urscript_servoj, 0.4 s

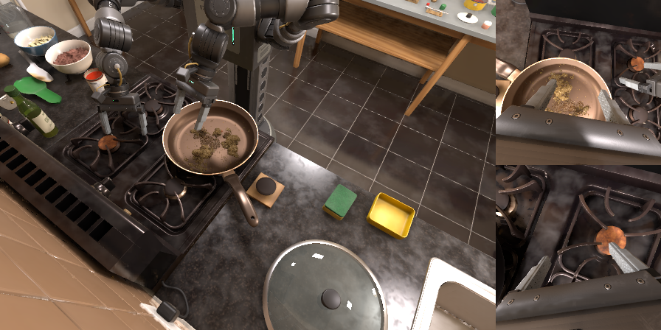R joints 114 -1 -111 64 -57 14 -49, 694 24 56, 40 24 -88, 52 -85 0, 110. L joints 141 32 -123 102 -60 13 -29, 613 246 180, 54 -8 -84, -16 -99 -1, 80. Torso joints 599. Camera 963 651 743, -46 -26 -85, -53 84 3
servoj([1.9903, -0.0255, -1.9444, 1.1089, -0.9978, 0.2507, -0.8566]) # right
rq_move(0) # right
servoj([2.4653, 0.5580, -2.1465, 1.7783, -1.0507, 0.2197, -0.5112]) # left
rq_move(70) # left
set_torso([0.599])

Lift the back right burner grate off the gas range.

servoj([1.9462, -0.0595, -1.9699, 1.0323, -0.9702, 0.2633, -0.8914]) # right
